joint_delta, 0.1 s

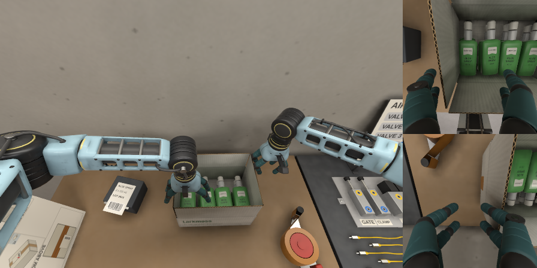R joints 67 51 -84 98 73 -79 -44, 473 -233 188, 0 0 -100, -3 100 0, 38, tips 19 -27 131, 19 27 131, -19 27 131, -19 -27 131. L joints 73 27 -98 109 -109 81 -4, 372 43 188, -1 1 -100, 3 -100 -1, 112, tips 19 66 131, 19 -66 131, -19 -66 131, -19 66 131. Torso joints 919. Base. Head 0 49. Camera 133 -1 757, 66 0 -75, 0 -100 0

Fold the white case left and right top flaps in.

R500463499502488491538499t500500500i500500500m500499500r500500500 L498479501486498501507499t500500500i500500500m500500500r500501500 B500500500 E500500
